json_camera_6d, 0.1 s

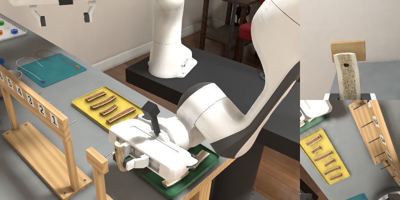R -177 -171 689, 0 87 50, -95 15 -26, 80. L -53 120 670, -71 24 -66, -70 -35 63, 21. Camera 609, 0 -83 -56
{"right": {"position": [-0.177, -0.171, 0.689], "rotation": [0.303, 0.473, -0.828, -0.953, 0.152, -0.262], "gripper": 0.080}, "left": {"position": [-0.053, 0.120, 0.670], "rotation": [0.078, -0.907, -0.414, -0.700, -0.345, 0.625], "gripper": 0.021}}

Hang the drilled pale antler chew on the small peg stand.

{"right": {"position": [-0.177, -0.171, 0.689], "rotation": [0.303, 0.473, -0.828, -0.953, 0.152, -0.262], "gripper": 0.080}, "left": {"position": [-0.054, 0.120, 0.669], "rotation": [0.078, -0.907, -0.414, -0.700, -0.345, 0.625], "gripper": 0.000}}
